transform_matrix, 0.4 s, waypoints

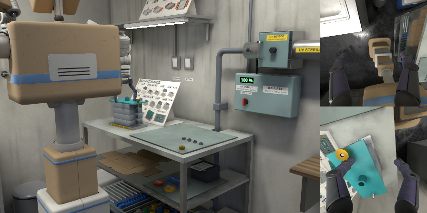R 307 -454 179, -1 0 -100, 19 98 0, 97, tips 0 -54 147, 0 59 147. L 433 126 396, 0 0 -100, -1 -100 0, 126, tips 0 75 146, 0 -74 147. Base. Camera -1263 430 458, 80 -58 -18, -59 -81 -1
right matrix: -0.982 0.190 -0.007 0.307 0.190 0.982 0.000 -0.454 0.007 -0.001 -1.000 0.179; gripper: 0.097; thumb: 0.000 -0.054 0.147; index: 0.000 0.059 0.147
left matrix: 1.000 -0.010 0.002 0.433 -0.010 -1.000 -0.005 0.126 0.002 0.005 -1.000 0.396; gripper: 0.126; thumb: 0.000 0.075 0.146; index: 0.000 -0.074 0.147
base: 0.000 0.000 0.000

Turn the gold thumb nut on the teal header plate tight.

right matrix: -0.985 0.173 0.002 0.293 0.173 0.985 -0.005 -0.477 -0.003 -0.004 -1.000 0.179; gripper: 0.105; thumb: 0.000 -0.062 0.146; index: 0.000 0.060 0.147
left matrix: 1.000 -0.010 0.011 0.431 -0.010 -1.000 -0.006 0.124 0.011 0.006 -1.000 0.398
base: 0.000 0.000 -0.001
